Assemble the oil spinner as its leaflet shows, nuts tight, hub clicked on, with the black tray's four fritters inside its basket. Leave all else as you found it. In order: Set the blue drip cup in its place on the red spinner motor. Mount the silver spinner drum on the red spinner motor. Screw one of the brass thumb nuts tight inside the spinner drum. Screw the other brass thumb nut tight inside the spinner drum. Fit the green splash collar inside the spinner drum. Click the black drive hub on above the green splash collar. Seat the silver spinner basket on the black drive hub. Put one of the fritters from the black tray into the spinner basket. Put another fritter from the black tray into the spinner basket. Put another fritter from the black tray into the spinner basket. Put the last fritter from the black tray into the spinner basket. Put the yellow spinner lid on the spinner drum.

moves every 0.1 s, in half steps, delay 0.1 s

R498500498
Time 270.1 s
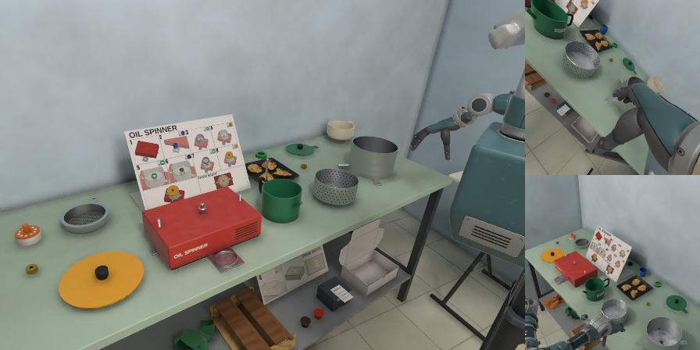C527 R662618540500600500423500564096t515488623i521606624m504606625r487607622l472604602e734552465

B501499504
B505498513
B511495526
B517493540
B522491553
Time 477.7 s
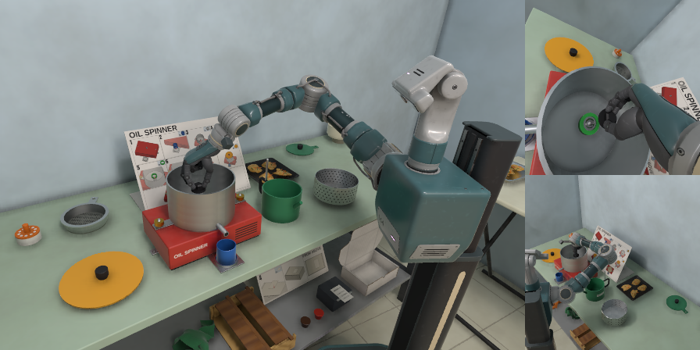C527 R463631483500600500400500492017t515531624i524561625m507564625r490543556l478542551e550572541

R502506498
hold
hold
hold
R508508494498500500500
R512518489
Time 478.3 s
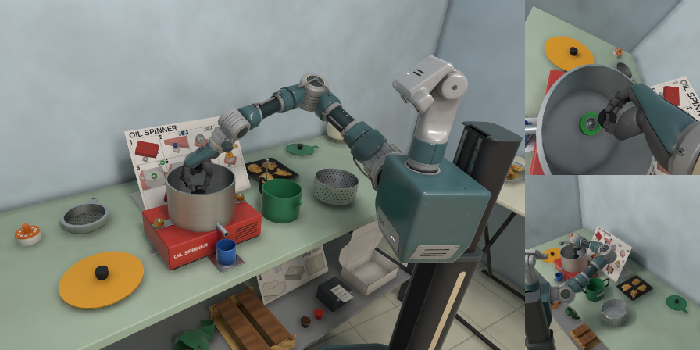C527 R463632483500600500400500492017t515531624i524561625m507564625r490543556l478542551e550571540

R515528485496500500500
R515528483
R513524487498500500500
R508516490
R504508496
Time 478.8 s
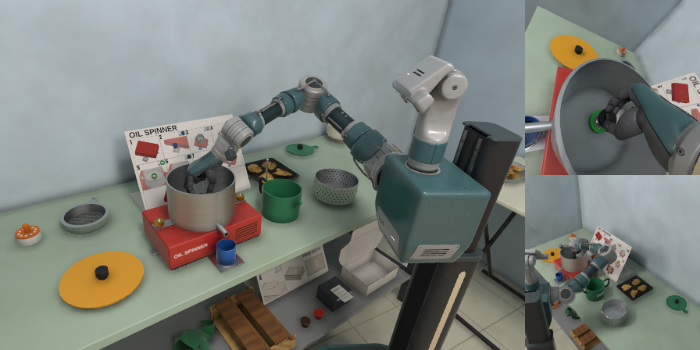C527 R466638480500600497400499492017t515531624i524561625m507564625r490543556l478542551e549573541

R504502498
hold
Rt501514496
hold
R502500498
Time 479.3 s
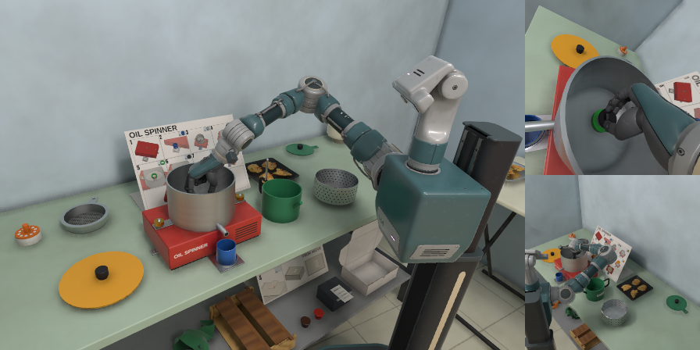C527 R466640480500600497400499492017t515531624i524561625m507564625r490543556l478542551e549573541

R502504498
R502508498
R502510498e498498498
R502510498e498494496
R502510498e498490494
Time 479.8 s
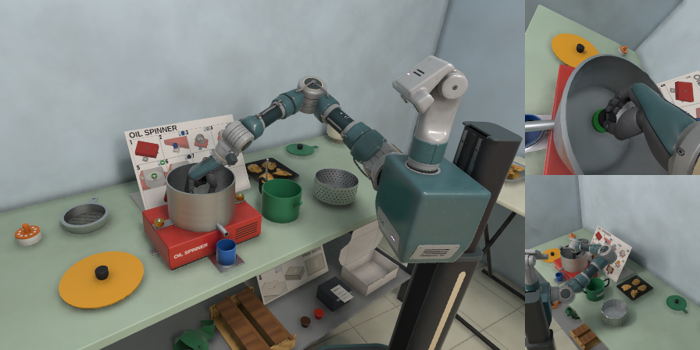C527 R466641480500600497400500492017t516531624i524561625m507564625r490543556l478542551e549573540

R502510498e498496496
R502510498e498500498
R502512498e498504500
R502514498e498504500
R502500498e500502502
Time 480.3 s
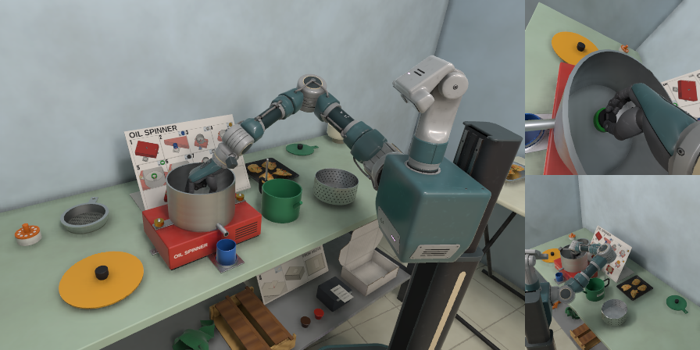C527 R466643480499600497400499491017t516530624i524561625m507564625r490543556l478542551e548572539

hold
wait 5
R502502500
R502506500
R502510500
R502514498
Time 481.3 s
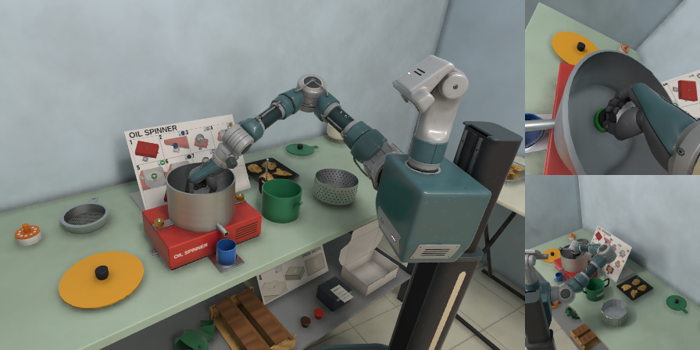C527 R466643479500600497400499491017t516530624i524561625m507563625r490543556l478542551e548572539

R502518500
R502522500
R502522500500500498500t499514496i499497499
Rt501515496i499495499m499494499
R502520500
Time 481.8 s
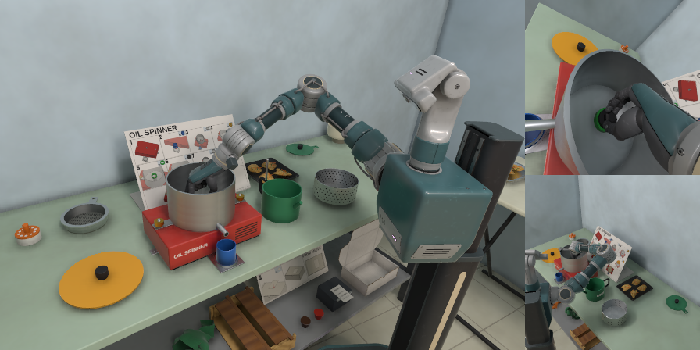C527 R466644479499600497400499491017t516530624i524560625m507563624r490543556l478542551e548572539

hold
hold
R502510500
R502502500
R502496500
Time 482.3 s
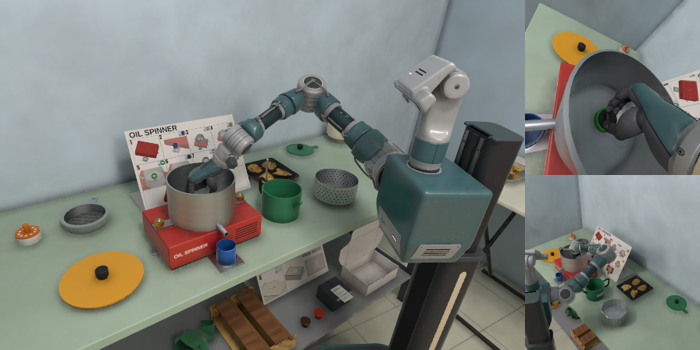C527 R466644479500600496400500491016t515530624i524560625m506563625r490543556l478542551e548572539

R502492500
hold
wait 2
Rt500507498i499497499m500496498
R502494498t500499500i500499500m500499500
Ri500501500m500501500
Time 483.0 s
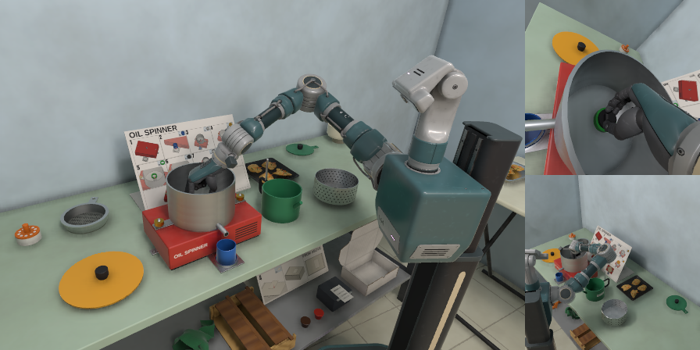C527 R466643479500600497400500491017t516530624i524560626m506564626r490543556l478542551e548572539

Rt500499500i500502500m500502500
Rt500499500i500503500m500503500
Rt500498500i500503500m500503500
Rt500492500i500510500m500508500r500499502l501498502
Rt500489500i500513500m500510500r500498506l501497503
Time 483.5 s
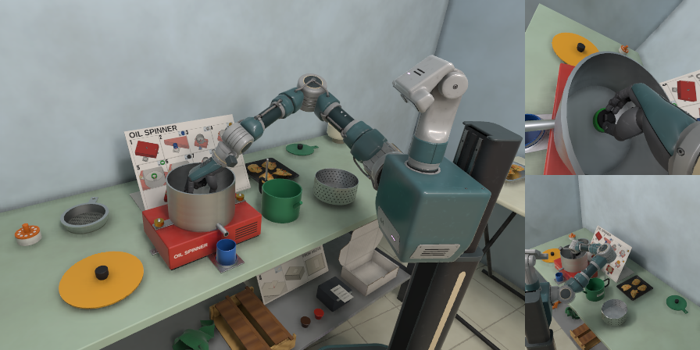C527 R466642480500600497400500491023t516527625i524564626m506567626r490543556l478542551e549571539

Rt500492500l500498505
Rr500499503l500499503
Rr500500502l500500502
Rr500500502l501500502
hold
Rt499500500r500500502
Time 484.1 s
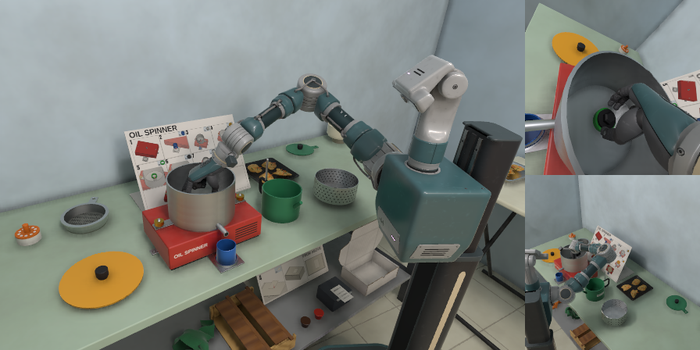C527 R466643480500600497400500491044t516517625i524576626m506577626r490541563l479539557e549571539

R502496498r500500502l500500502
R502494498r500500502
R502488498
R502478498l500500501
R502462500500498500500
R504446500500494500500
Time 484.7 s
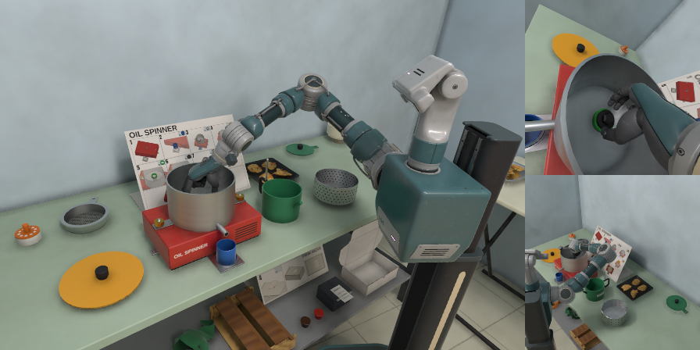C527 R466641480500600497400500491044t515517625i524576626m506577626r490541566l479539559e549571539

R506430502500488502500
R512418503502480502500
R529412513502474502500
R547414526502470500500
R564430535502470500500e558528550
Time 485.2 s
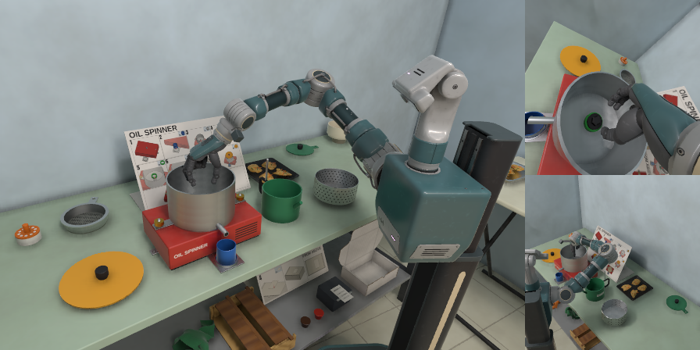C527 R468623481499600498402499479044t515517625i524576626m506577626r490541566l478539559e555568542

R572450541502472500500e558542552
R572470539502474500500
R564478535502478500500
R549484526502484500500
R535488519502488500500
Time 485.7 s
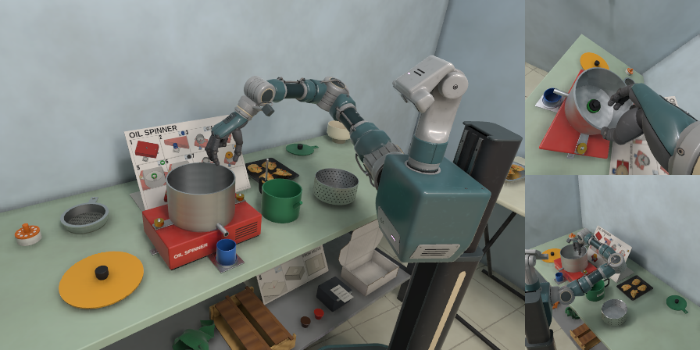C527 R485611491499600499410498456044t515517625i524577626m506577626r490541566l478539559e570576554

R522492509502492498500
R512496503
R506498500
R504500500500500500500
hold
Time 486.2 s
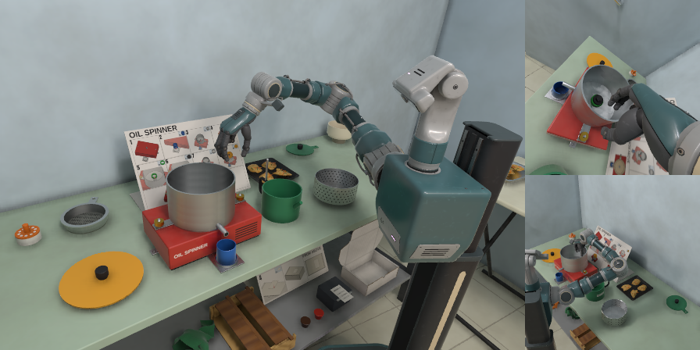C527 R490609494499600500413499451044t515517625i524577626m506577626r490541566l478539559e574579557

R502498498
hold
hold
hold
R504500500
R508500504502498500500
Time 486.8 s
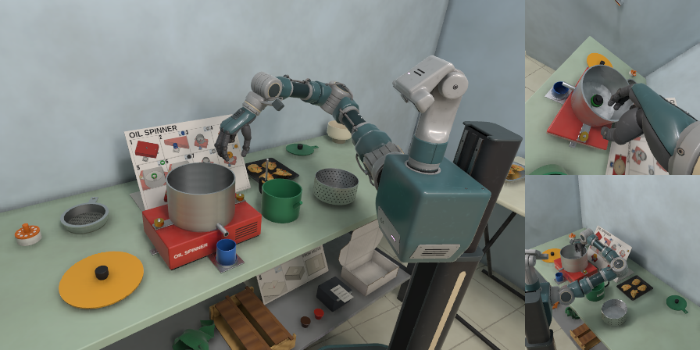C527 R490609494499600500413499451044t515517625i524577626m506577626r490541566l478539559e574579557

R512500507504496500500e512498503
R514500509506496500500e516494503
R517500513506496500500e518494503
R519502515506496500500e522496505
R521502519506494498500e524494505
